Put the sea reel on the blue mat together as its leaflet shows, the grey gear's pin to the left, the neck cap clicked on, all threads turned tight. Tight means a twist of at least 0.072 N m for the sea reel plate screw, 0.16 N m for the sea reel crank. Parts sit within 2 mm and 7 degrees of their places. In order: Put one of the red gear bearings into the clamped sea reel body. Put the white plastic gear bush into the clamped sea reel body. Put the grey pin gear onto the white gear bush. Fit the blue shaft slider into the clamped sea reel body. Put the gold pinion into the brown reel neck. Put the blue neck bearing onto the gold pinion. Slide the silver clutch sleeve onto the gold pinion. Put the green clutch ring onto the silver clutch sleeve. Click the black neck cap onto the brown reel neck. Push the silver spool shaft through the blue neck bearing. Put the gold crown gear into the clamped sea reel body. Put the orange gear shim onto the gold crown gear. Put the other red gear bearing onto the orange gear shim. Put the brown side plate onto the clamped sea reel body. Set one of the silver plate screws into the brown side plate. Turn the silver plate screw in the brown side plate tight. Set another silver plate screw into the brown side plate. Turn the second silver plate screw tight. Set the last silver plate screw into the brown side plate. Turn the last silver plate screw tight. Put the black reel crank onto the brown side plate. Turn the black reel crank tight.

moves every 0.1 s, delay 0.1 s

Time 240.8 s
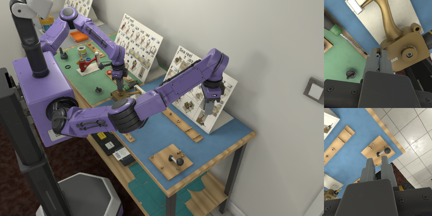C542 R542681445500600500510500401015e471650406 L443735551500600500462500408007e379663602

L499502501500571500500
L500502501500563500500
L500502501500547500500e499514504
L500502501500533500500
L500502501500525500500
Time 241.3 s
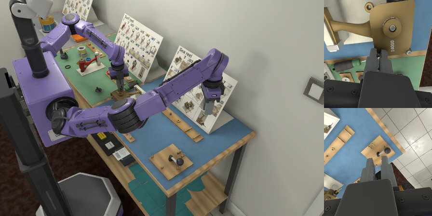C542 R542681445500600500510500401015e471650406 L443735551500600500403500476007e379670604

L500502501500524500500
L500502501500523500500
L500502501500526500500
L500502501500530500500e499508502
L500502501500534500500
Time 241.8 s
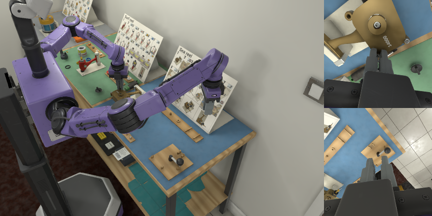C542 R542681445500600500510500401015e471650406 L443735551500600500401500516007e379673605

L500502501500535499500
L500502501500535499500e500511501
L500502501500535499500
L500502501500536500500
L500502501500536500500e501508500
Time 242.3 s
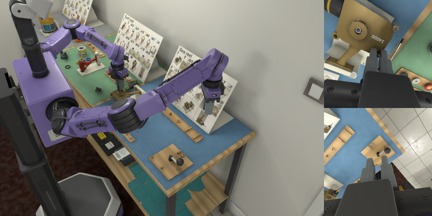C542 R542681445500600500510500401015e471650406 L443735551500600500420500561007e379677605

L500502501500531500500
L500502501500523500500
L500501500500490500500
hold
hold
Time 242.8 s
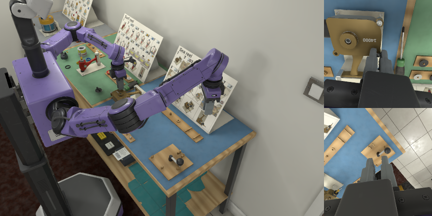C542 R542681445500600500510500401015e471649406 L443735551500600499442501582008e379678605

hold
hold
L499502500500517500500e499506501
L499503500500535500500
L499503501500548500500e500516501
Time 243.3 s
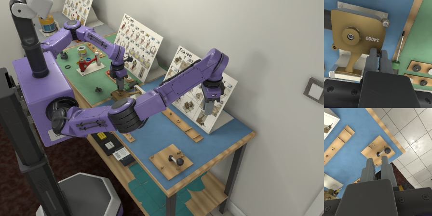C542 R542681445500600500510500401015e471650406 L443735551500600500445500584008e379680605

L499503501500550500500
L499503501500550500500
L499503501500550500500e500512500
L500503501500551500500
L500503501500551500500e502516498
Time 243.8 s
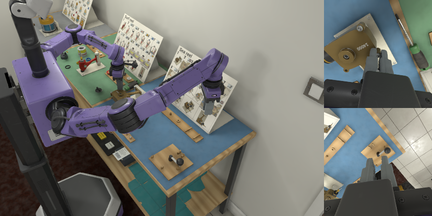C542 R542681445500600500510500401015e471649406 L443735551500600500511500599008e379684606

L500503500500551500500
L500503500500550500500
L500503500500550500500e501515498
L500503500500548500500
L500503500500534500500
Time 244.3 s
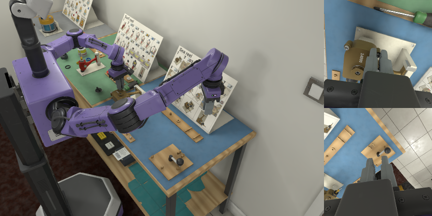C542 R542681445500600500510500401015e471650406 L443735551500600500583500556008e379693605

hold
hold
hold
L500501500
hold
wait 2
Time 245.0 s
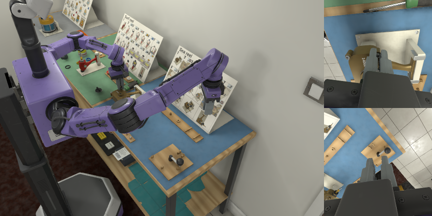C542 R542681445500600500510500401015e471650406 L443735551500600500593500537008e379694605

L500501500500500500510
L500502500500500500507
L499503500
hold
hold
hold
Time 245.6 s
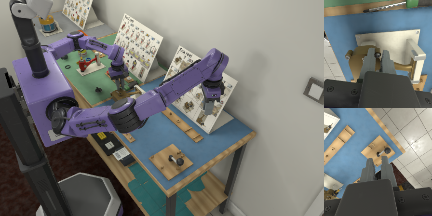C542 R542681445500600500510500401015e471650406 L443736551500600500593500537014e379694605

hold
L500490500500499500500
L500476498500496500500
L502459492500486500500
L504453484500475500503
L507460471500466500500e523457487
L510476460500462500500e529465481
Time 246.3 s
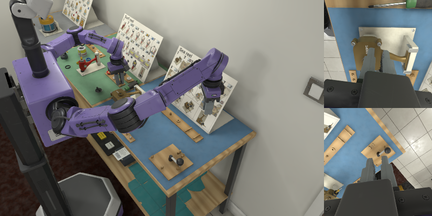C542 R542681446500600500510500401015e471650406 L443724549500600500586500550018e382684604

L513496447500458501500e537472473
L516511440500453500500e541475466
L516522436500449500500e542481461
L516528435499448499503e540486458
L516532436499448499500e538490454
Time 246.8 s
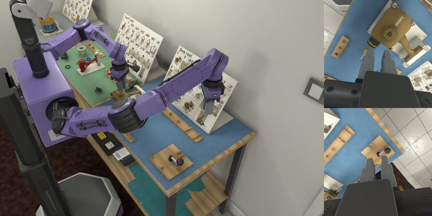C542 R542681445500600500510500401015e471650406 L450722523499600501528499596020e402670588

L516536437499448499500e536493450
L515540439499447499500e532495448
L515542441499448499500e529500446
L514544443500450499500e525505445
L514545446500454499500e521510445
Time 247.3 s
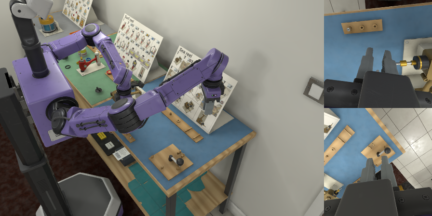C542 R542681445500600500510500401015e471650406 L456737498499600500456499590021e414668569

L510543459499467498500e515514457
L507537473499482498500e509515472
L503524488
L501512496499498499500
hold
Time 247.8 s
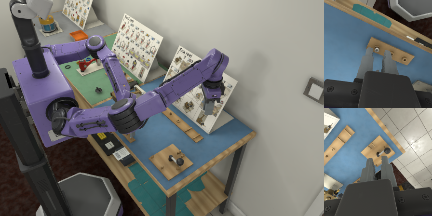C542 R542681445500600500510500401015e471650406 L460754481500600500421499561021e421674550

L500501500
hold
L500501500
L500504500
L500506500500501500500
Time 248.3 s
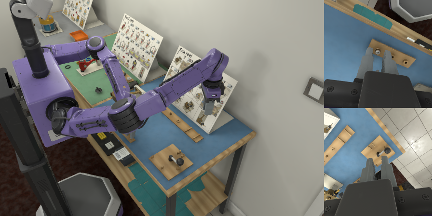C542 R542681445500600500510500401015e471650406 L460754481500600500420500561021e421674551

L500508499
L500507499
L500506499
L500504500
hold
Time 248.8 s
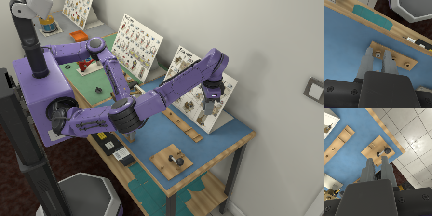C542 R542681445500600500510500401015e471650406 L460757481500600500421500561021e421675550

hold
L499501500500500500479
hold
hold
hold
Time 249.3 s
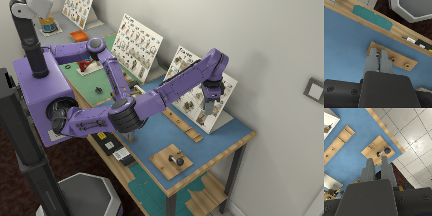C542 R542681445500600500510500401015e471650406 L460757481500600500421500561008e421675550

hold
hold
L500490501500497500500
L500478503500491500500
L499470509500475500500e494473508
L498470516500459500500e491467511
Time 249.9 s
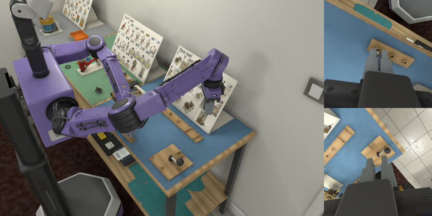C542 R542681445500600500510500401015e471650406 L460752481500600500417500556008e421673551

L498474521500446500500e488463512
L498478524500441501500e486461509
L497482525500439501500e484463508
L497483526500439501500e482464507
L497485527500439501500e481465505
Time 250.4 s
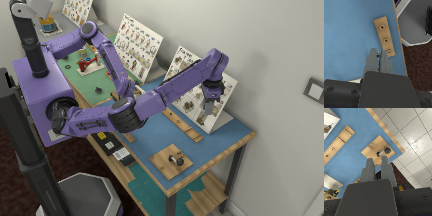C542 R542681445500600500510500401015e471650406 L459740492501600500406500465008e414654556

L498485528500439501500e480465503
L498486529500439500500e479467502
L497487529500440500500e478468500
L497489529500440500500e478470498
L497489529500440501500e478471496
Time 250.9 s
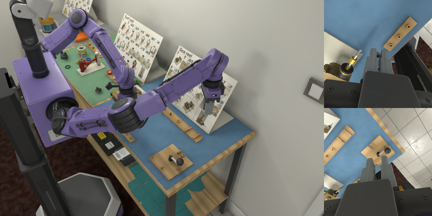C542 R542681445500600500510500401015e471650406 L458734505501600500474500404008e405639557

L497489529500439501500e478474494
L497490530500439501500e478475492
L497490530500439500500e478477490
L497491531501440500500e479479488
L497492530501440500500e481481487
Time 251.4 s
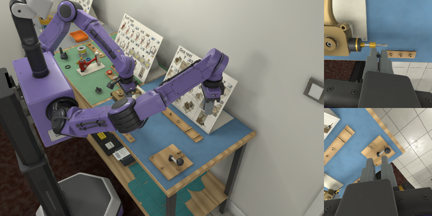C542 R542681445500600500510500401015e471650406 L457729517500600500556500417008e397631554

L497493531500440500500
L497496531500440500500
L498499531500444500500
L498508527501457500500
L498515522501472500500
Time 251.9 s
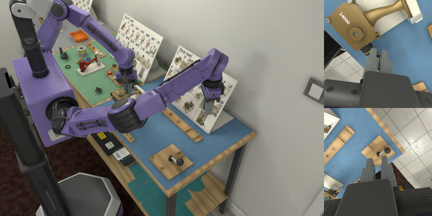C542 R542681445500600500510500401015e471649406 L456727532500600500600500500008e390623546

L498514513500486500500
L500508506500494500500
hold
hold
hold
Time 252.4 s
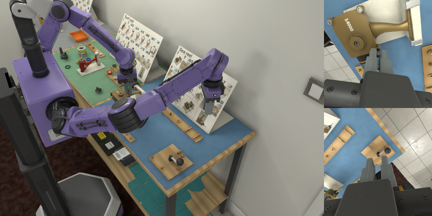C542 R542681445500600500510500401015e471649406 L456730535500600500599500513008e391624545

L499504500
L499508500
L499509500
L500508500
L500506500e501502505
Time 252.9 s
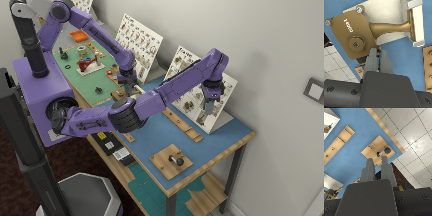C542 R542681445500600500510500401015e471649406 L455732535500600500599500513008e392624545

L500505500e500501505
L500504500e500501503
L500504500
L500504500
L500504500
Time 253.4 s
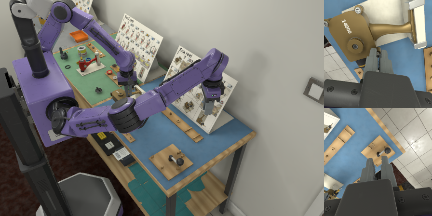C542 R542681445500600500510500401015e471650406 L455734535500600500599500513008e393625546

hold
hold
L500502500
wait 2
L500502500500525500500
L500502500500550500500
